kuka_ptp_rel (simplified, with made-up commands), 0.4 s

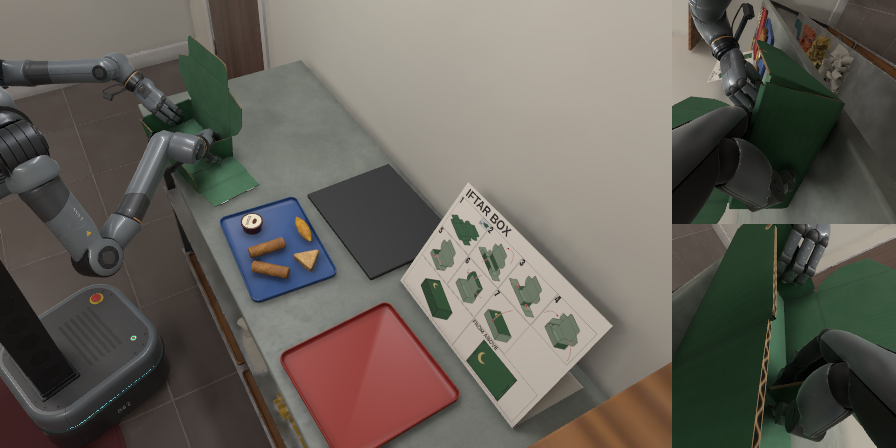R joints -1 28 -14 120 36 -55 -43, 555 -187 19, 49 -8 -87, 48 86 19, 6, tips 13 36 122, 24 57 123, 6 60 123, -14 63 122. L joints 29 47 -42 110 74 -44 -67, 569 50 31, 53 -22 -82, 20 97 -13, 4, tips 18 -44 120, 25 -63 124, 6 -64 124, -14 -66 121. Torso joints 633. Base. Camera -159 -1345 1128, 50 47 -73, 69 -73 0

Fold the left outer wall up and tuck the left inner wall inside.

R: PTP_REL {A1 0.10, A2 -0.04, A3 -0.05, A4 -0.10, A5 -0.05, A6 -0.02, A7 0.03}
R: GRIP(3.8)
L: PTP_REL {A1 -2.87, A2 0.27, A3 0.38, A4 0.57, A5 -0.14, A6 4.45, A7 -5.42}
L: GRIP(0.0)
L: SET_thumb({thumb_x -1.3, thumb_y 5.7, thumb_z 3.5})
L: SET_index({index_x 1.0, index_y -4.7, index_z 1.8})
L: SET_middle({middle_x 0.0, middle_y -2.1, middle_z 0.7})
